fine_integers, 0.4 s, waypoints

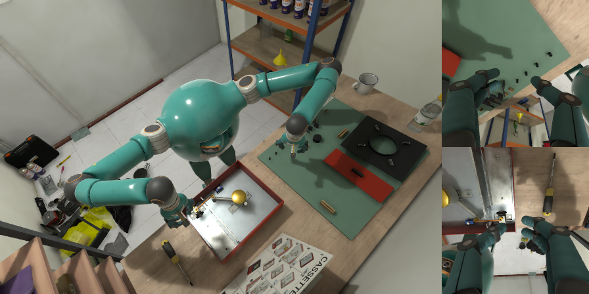R 408 -276 198, 0 -1 -100, 18 -98 1, 24, tips 0 -23 145, 12 18 146, -12 18 147. L 366 245 111, -15 18 -97, -69 -72 -3, 52, tips 0 35 146, 12 -34 146, -12 -34 147. Base. Camera 727 -192 972, -52 18 -83, 51 85 -13
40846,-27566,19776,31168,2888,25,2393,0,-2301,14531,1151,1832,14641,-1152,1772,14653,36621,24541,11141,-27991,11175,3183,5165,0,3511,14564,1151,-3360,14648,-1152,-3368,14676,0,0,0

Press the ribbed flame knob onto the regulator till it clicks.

40851,-27563,19786,31183,2832,15,1339,0,-2059,14561,1152,1931,14688,-1151,1930,14652,36587,34772,9153,-28772,8704,4380,5167,0,3544,14551,1152,-3370,14641,-1152,-3378,14669,-4,-9,1
